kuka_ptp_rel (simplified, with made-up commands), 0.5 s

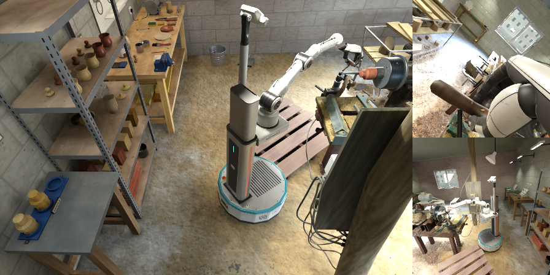R joints -9 56 39 -60 53 40, 972 32 270, 25 -21 -94, 86 -39 32, 26, tips 22 39 176, 30 86 178, 7 85 178, -18 81 173, -39 83 155. Torso joints 574. Base. Camera -965 -942 1387, 33 61 -72, 85 -53 -5

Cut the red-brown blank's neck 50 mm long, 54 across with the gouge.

GRIP(10.9)
